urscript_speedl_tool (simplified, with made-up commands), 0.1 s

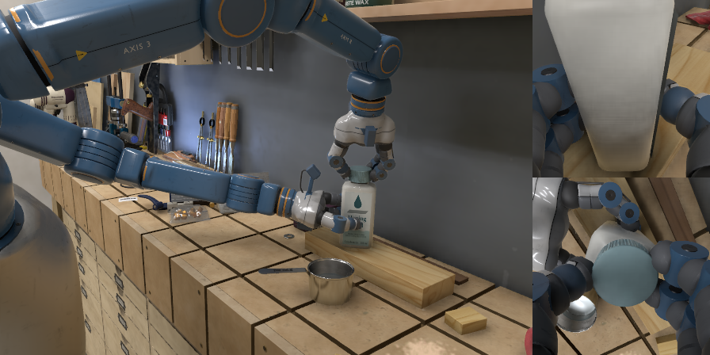R 177 225 881, -1 96 26, 100 0 5, 32, tips 0 -27 115, 16 27 117, -14 27 116. L 168 328 887, 96 16 -21, -22 0 -98, 37, tips 0 29 115, 16 -30 117, -15 -30 117. Camera 422, 0 27 96, 100 0 0

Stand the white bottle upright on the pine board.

right: speedl(in_tool([-0.003, -0.010, 0.001, -0.37, 0.01, 1.11]), a=5)
right: rq_move(218)
right: set_thumb([0.000, 0.000, 0.000])
right: set_index([0.000, 0.000, 0.000])
right: set_middle([0.000, 0.000, 0.000])
left: speedl(in_tool([0.000, 0.000, 0.000, 0.00, 0.00, 0.00]), a=5)
left: rq_move(206)
left: set_thumb([0.000, 0.000, 0.000])
left: set_index([0.000, 0.000, 0.000])
left: set_middle([0.000, 0.000, 0.000])
